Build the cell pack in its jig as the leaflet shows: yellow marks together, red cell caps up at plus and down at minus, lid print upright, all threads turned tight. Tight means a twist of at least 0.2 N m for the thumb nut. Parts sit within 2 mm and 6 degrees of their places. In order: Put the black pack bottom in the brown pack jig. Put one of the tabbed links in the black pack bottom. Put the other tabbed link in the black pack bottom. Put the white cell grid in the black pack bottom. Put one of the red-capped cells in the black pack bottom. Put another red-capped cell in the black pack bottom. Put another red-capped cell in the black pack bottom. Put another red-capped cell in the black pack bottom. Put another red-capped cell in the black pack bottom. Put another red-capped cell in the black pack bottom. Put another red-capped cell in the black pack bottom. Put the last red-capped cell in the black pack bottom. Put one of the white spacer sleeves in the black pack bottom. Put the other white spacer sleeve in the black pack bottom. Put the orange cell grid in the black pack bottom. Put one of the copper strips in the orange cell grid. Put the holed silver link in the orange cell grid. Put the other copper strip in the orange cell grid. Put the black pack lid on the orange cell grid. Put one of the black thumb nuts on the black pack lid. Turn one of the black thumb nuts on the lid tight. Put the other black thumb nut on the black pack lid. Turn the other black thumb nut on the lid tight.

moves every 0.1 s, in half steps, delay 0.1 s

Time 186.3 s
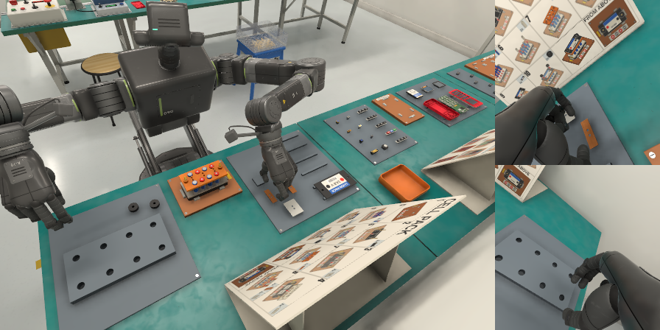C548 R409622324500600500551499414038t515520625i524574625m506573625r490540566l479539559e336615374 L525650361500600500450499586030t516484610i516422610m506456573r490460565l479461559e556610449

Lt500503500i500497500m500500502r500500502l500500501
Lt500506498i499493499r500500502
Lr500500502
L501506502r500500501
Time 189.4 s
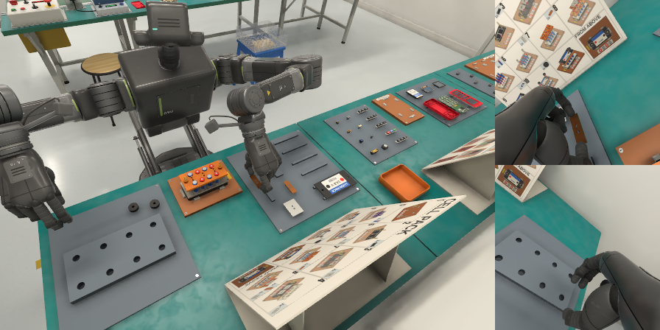C548 R409622324500600499551499414038t515520625i524574625m506573625r490540566l479539559e336615374 L508640362500600500449500586025t516481606i516425607m506456565r490459558l479459552e548602442

L399478510
L397484509e442474453
L399492510e437472459
L401498510e437480459
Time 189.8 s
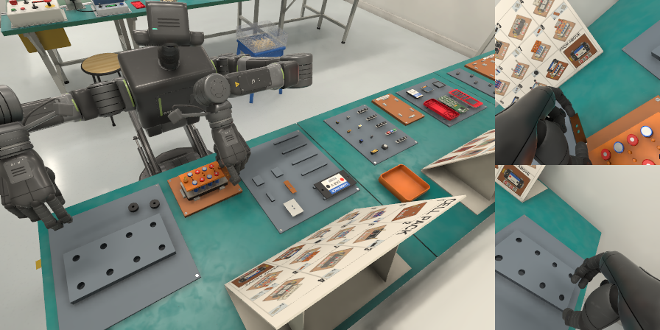C548 R409622324500600500551499414038t515520625i524574625m506573625r490540566l479539559e336615374 L488637364500600500449500586025t516481606i517425607m506456564r490457557l478459552e537596433

L414510510
L430518508
L456526505
L474526505
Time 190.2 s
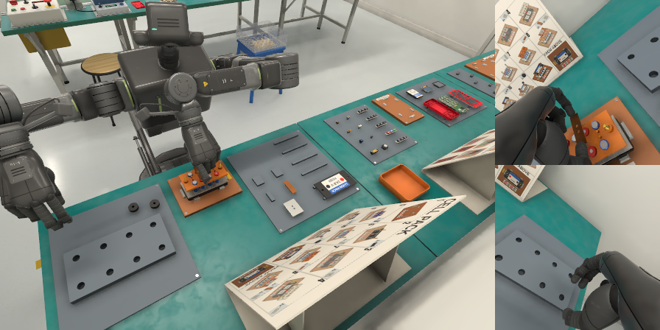C548 R409622324500600500551499414038t515520625i524574625m506573625r490540566l479539559e337615374 L472639365500600500449500586025t516481606i517425607m506456564r490457557l478459552e527596427

L491518504
hold
L501498502
hold
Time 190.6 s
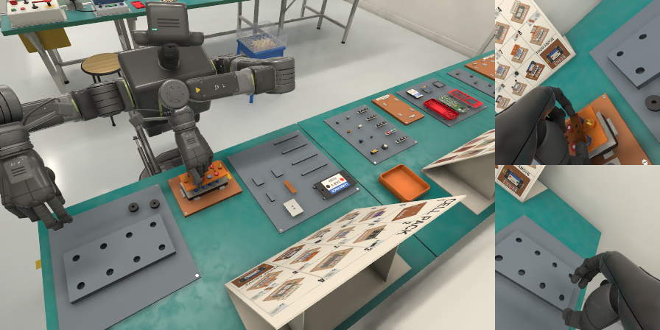C548 R410622324500600500551499414038t515520625i524574625m506573625r490540566l479539559e337615374 L470643365500600500449500586025t516481606i517425607m506456564r490457557l478459552e527597426

hold
L499502502501498496500
L499506502500496494500
L499506502
L501504502499500498500
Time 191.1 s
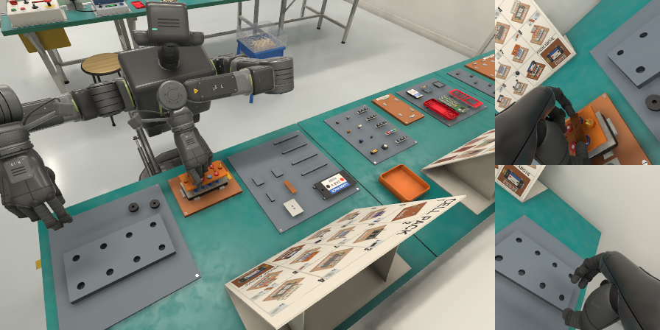C548 R409622324500600500551499414038t515520625i524574625m506573625r490540566l479539559e337615374 L470643365502600501448501585025t516481606i517425607m506456564r490457557l478459552e525597425

L501504504
L501504504
L501502502
L501500502
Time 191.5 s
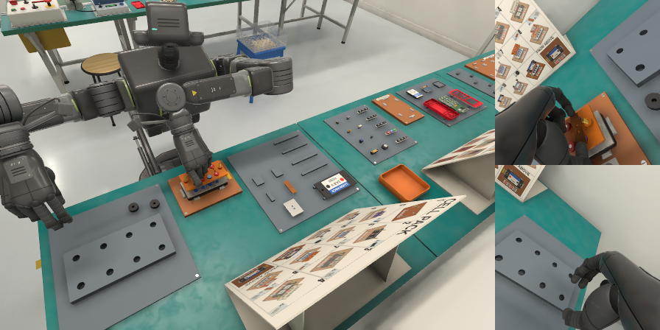C548 R409622324500600500551499414038t515520625i524574625m506573625r490540566l479539559e337615374 L470645365503600501448501585025t516481606i517425607m506456564r490457557l478459552e525597424

hold
Lt501496500m500499500
hold
hold
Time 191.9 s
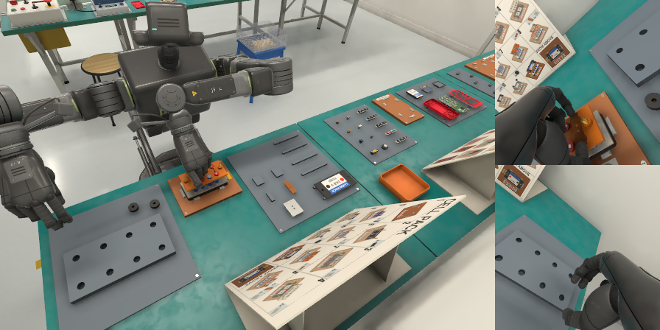C548 R409622324500600500551499414038t515520625i524574625m506573625r490540566l479539559e337615374 L469645365503600501448501585026t516481607i517425607m506456564r490457557l478459552e525597424

hold
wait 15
Lt501498499i500503499
Lt500499500i500501500
Lt500501500i500499500
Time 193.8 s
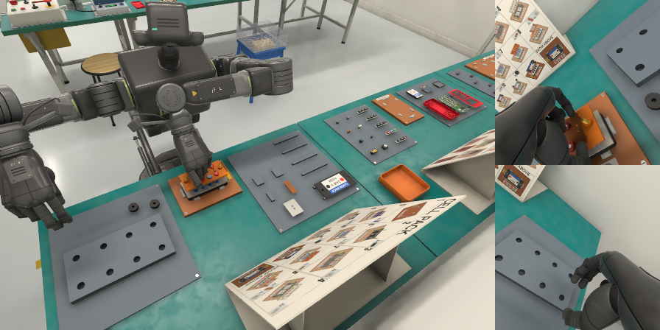C548 R409622324500600500551499414038t515520625i524574625m506573625r490540566l479539559e337615374 L470645365503600501448501585026t517481606i517425607m506455564r490457557l478459552e525597424

Lt498501501i500498500
Lt499502501i500497500
Lt499502501
Lt501502500
Lm500500502r500501501l500501501
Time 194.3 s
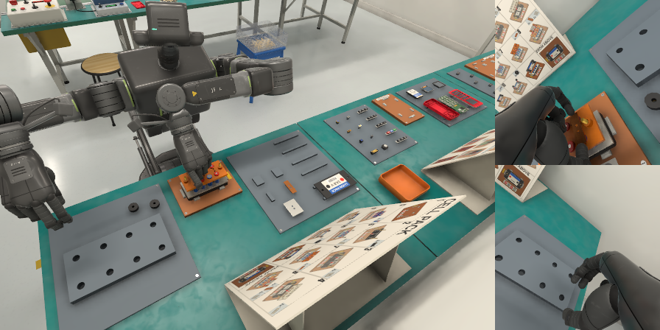C548 R409622324500600500551499414038t515520625i524574625m506573625r490540566l479539559e337615374 L470645365503600501448501585030t515483608i517422607m506455564r490457557l478459552e525597424

L501494502m500501505r500502503l501502503
L501478502i499500500m500501507r500503504l500501502
L507458502r500501506l500500502
L529446499m500500504l500500502
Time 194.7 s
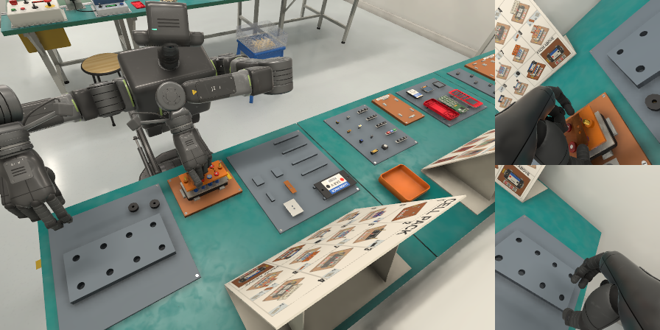C548 R409622324500600500551499414038t515520625i524574625m506573625r490540566l479539559e337615374 L469643365503600501448501585030t516484607i516422607m506456571r490460561l478460555e525597425

L558450493r500499503e530482529
L585468486501500502500m500500502r500500502l500500502
L603488483
L611506481l500500502
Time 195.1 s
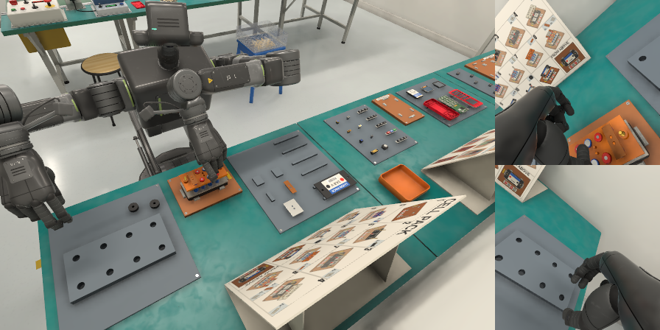C548 R409622324500600500551499414038t515520625i524574625m506573625r490540566l479539559e337615374 L485635363502600501448500585030t516484607i516422607m506456574r490460565l478460557e534595432

L611512483498502501500
L609516483l501500501
L609520483499502502500e549530535
L607524482l501501501e542528532
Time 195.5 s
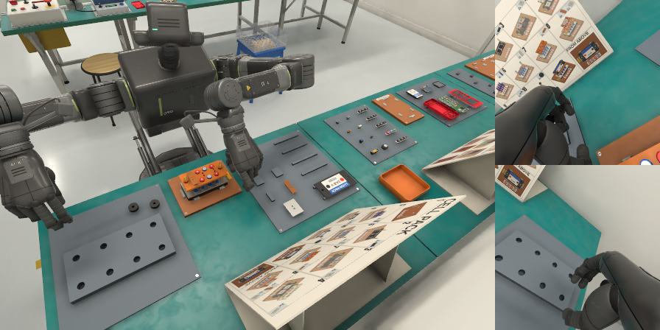C548 R410622324500600500551499414038t515520625i524574625m506573625r490540566l479539559e337615374 L504638359502600500449500586030t516484607i516422607m506456574r490460566l478460559e543600437

L607524482e537528531
L606530484
L606528484498500501500
L593530486
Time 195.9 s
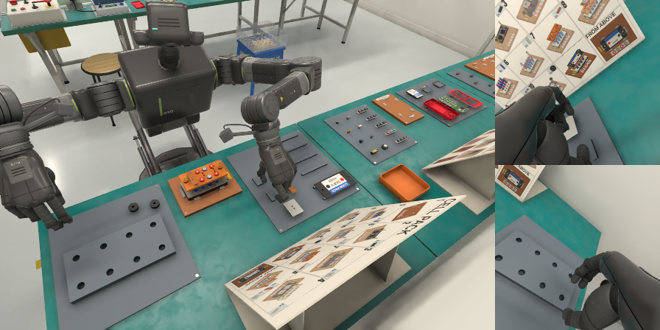C548 R409622324500600500551499414038t515520625i524574625m506573625r490540566l479539559e336615374 L525643355501600501449500586030t516484607i516422607m506456574r490460566l479461560e551606444

L577530488
L554528492
L532524498
L515512500498502501500
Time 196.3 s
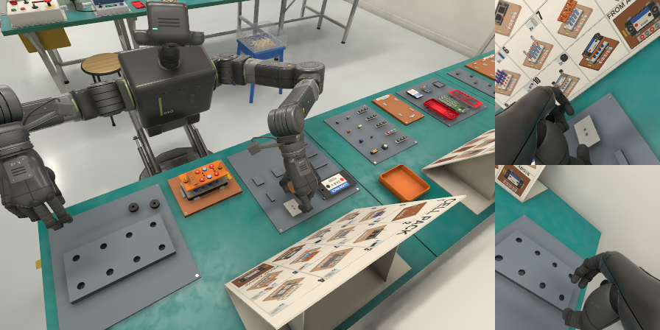C548 R410622324500600500551499414038t515520625i524574625m506573625r490540566l479539559e336615374 L540650352500600500449500586030t516484607i516422607m506456574r490460566l479461560e556612448

hold
L501498502500500500500
L499498502
hold
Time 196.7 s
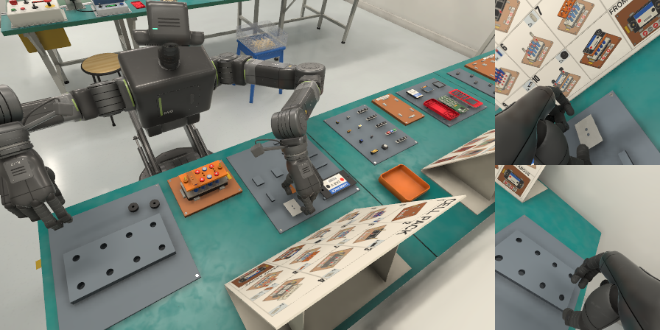C548 R409622324500600500551499414038t515520625i524574625m506573625r490540566l479539559e336615374 L540651352500600500449500586030t516484607i516422607m506456574r490460566l479461560e556613448

L501506502
L501518502
L501526502
L501524502e502508499
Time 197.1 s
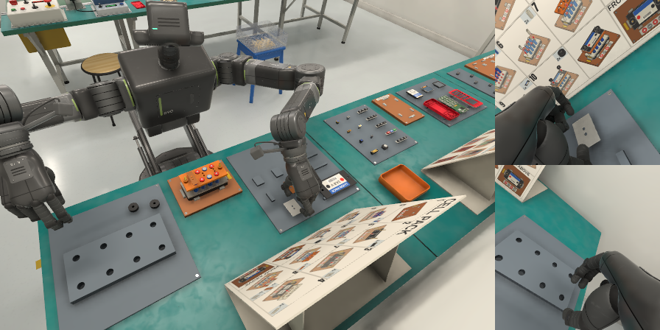C548 R409622324500600500551499414038t515520625i524574625m506573625r490540566l479539559e336615374 L540654352500600500449500586030t516484607i516422607m506456574r490460566l479461560e556615448

L501522502e502508501
L501518502e502510501
L501512502e499508498
Le499504498
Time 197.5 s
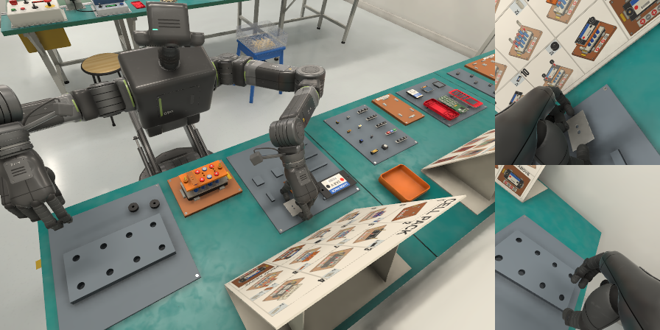C548 R409622324500600500551499414038t515520625i524574625m506573625r490540566l479539559e336615374 L540658352500600500449500586030t516484607i516422607m506456574r490460566l479461560e557616448

hold
hold
hold
Lt500498499i501503500
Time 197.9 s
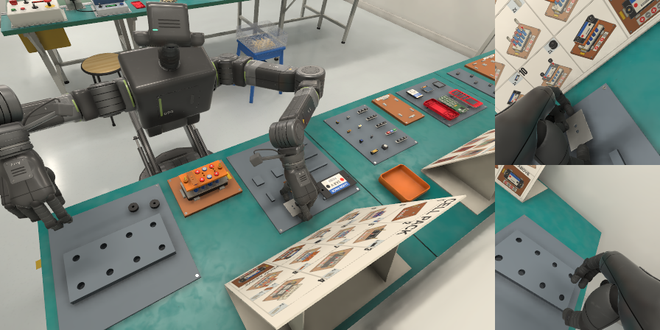C548 R409622324500600500551499414038t515520625i524574625m506573625r490540566l479539559e336615374 L540659352500600500449500586030t516484607i516422607m506456574r490460566l479461560e557616448

Lt500496499i501505500
Lt500495499
Lt500498500i500501500
Lt500496499i500503499m500500497r500499498l500500498
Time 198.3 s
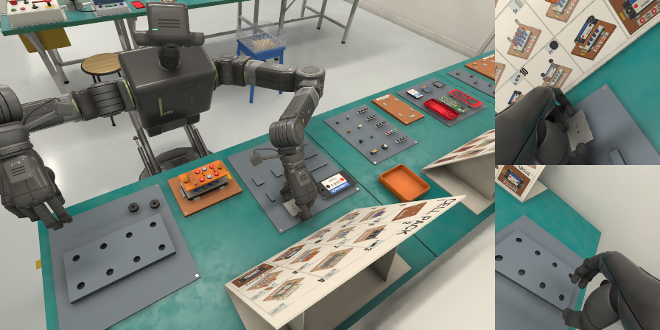C548 R409622324500600500551499414038t515520625i524574625m506573625r490540566l479539559e336615374 L540658352500600500449500586027t516482606i517424608m506456574r490460566l479461560e557616448

Lr500500497
L501498502t500495499i500504499m500500497r500500497l501500497
L502490501m500500497r500500497
L499478502m500500497r500500497l501499498
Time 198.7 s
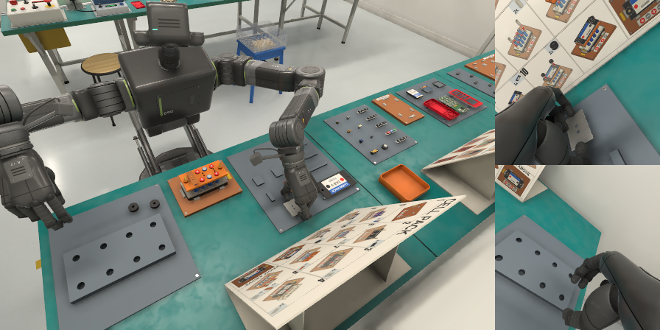C548 R409622324500600500551499414038t515520625i524574625m506573625r490540566l479539559e336615374 L540658352500600500449500586025t516481606i516425607m506456570r490460562l479461556e557616448

L489464505m500500497r500500497l500500498
L472456512
L443452519m500500497r500499498l500499498
L417450524e482466488
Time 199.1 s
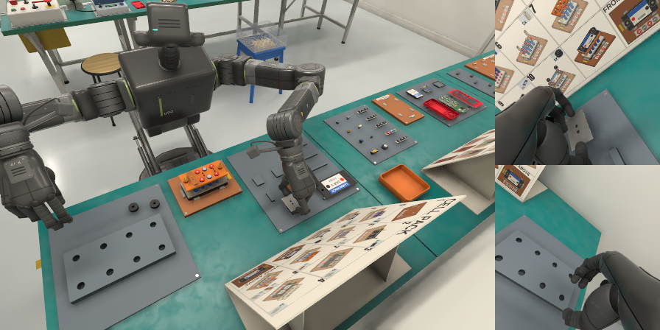C548 R410622324500600500551499414038t515520625i524574625m506573625r490540566l479539559e336615374 L537651353500600500449500586025t516481606i516425607m506456567r490460560l479461554e556613448

L402454528e476464481
L399454531t501497500m500499499r500499499l500499499e471462477
L397462532e468466473
L394464530e463464470
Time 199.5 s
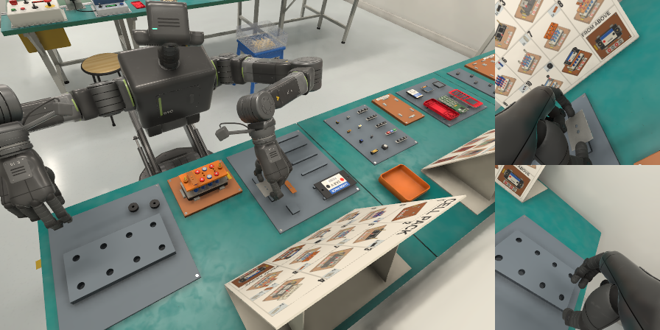C548 R409622324500600500551499414038t515520625i524574625m506573625r490540566l479539559e336615374 L515642359501600500449501586026t516481607i516425607m506455565r490459558l478459553e550604444

L392468531
L395474532
R501494504500500500500 L395480532
R501496504 L395490532
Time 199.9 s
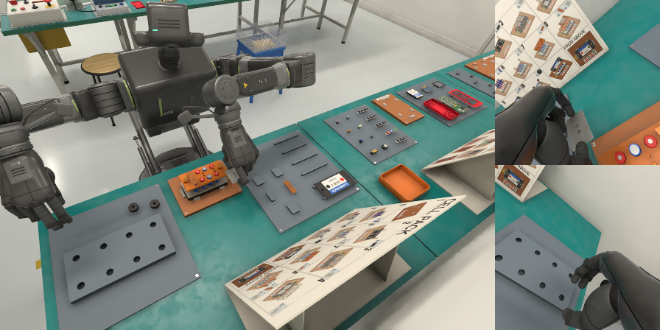C548 R409622324500600500551499414038t515520625i524574625m506573625r490540566l479539559e337615374 L496637364501600500449500586026t516481607i516425607m506455565r490458558l478459553e544599439

L406502529500498500500
L424516524
L452528515e473500478
L477530508
